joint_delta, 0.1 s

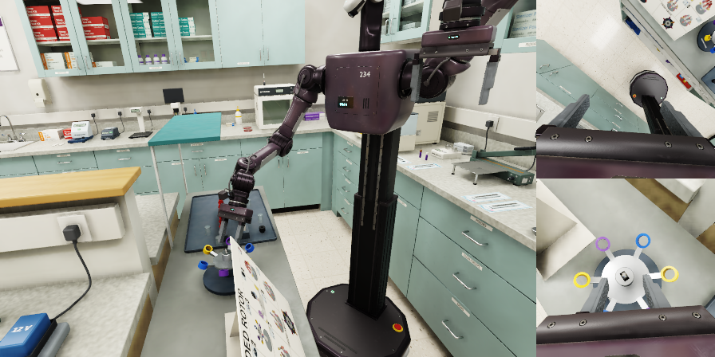R joints 15 22 -21 81 -31 -47 40, 607 -183 135, 54 15 -83, 26 -96 0, 52. L joints -7 144 20 100 -84 54 117, 423 354 608, 0 0 -100, 0 -100 0, 110. Torso joints 940. Base. Camera 1098 518 684, -66 -66 -36, -70 72 -5

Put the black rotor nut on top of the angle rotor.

R422517555603455434569500 B500500500
